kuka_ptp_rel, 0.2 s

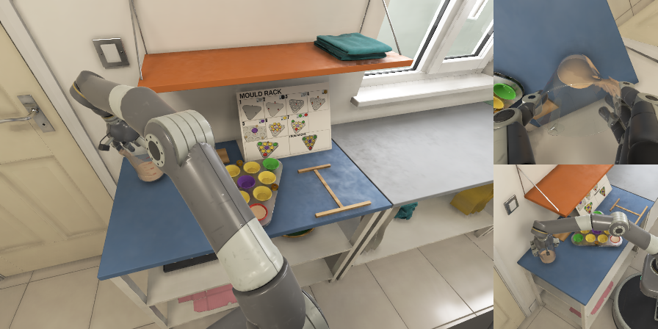R joints -7 45 15 54 -54 95 -41, 772 109 888, 13 -22 -97, 83 56 -1, 106, tips 0 -64 176, 30 60 178, 0 66 178, -30 58 178. Torso joints 543. Base. Head -31 42. Camera 12 114 1419, 63 -38 -67, -52 -86 0

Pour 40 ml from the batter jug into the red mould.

PTP_REL {A1 -0.27, A2 1.65, A3 0.05, A4 -1.89, A5 0.10, A6 -0.05, A7 -0.61}
GRIP(91.5)
